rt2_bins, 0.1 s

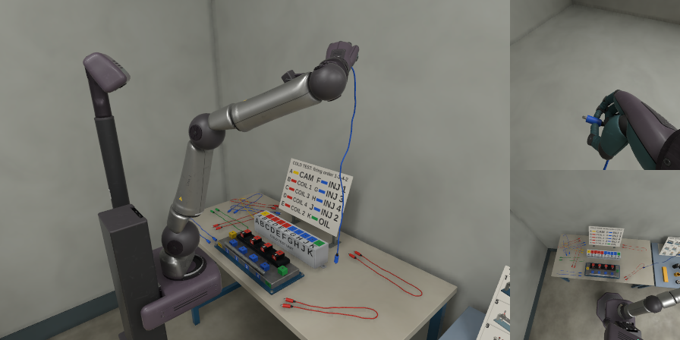R 479 -246 875, 79 45 -41, 36 20 91, 2, tips 17 34 106, 18 58 108, 6 45 63, -10 43 56, -22 42 51. Base. Camera -254 -831 903, 56 76 -32, 80 -60 -4

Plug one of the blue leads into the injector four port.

0 128 128 128 128 128 128 255 128 128 128 128 128 128 128 128 128 128 128 128 128 128 128 128 128 128
